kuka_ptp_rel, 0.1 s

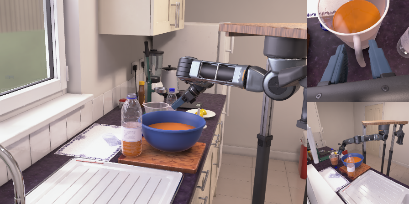R joints 63 92 108 86 131 91 -117, 318 -692 1054, 58 -47 -67, -63 -78 0, 36. Torso joints 433. Camera 1347 880 1565, -48 -84 -25, -87 49 2

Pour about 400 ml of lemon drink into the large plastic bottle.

PTP_REL {A1 0.22, A2 -1.03, A3 0.67, A4 -0.95, A5 0.84, A6 -0.82, A7 -0.21}
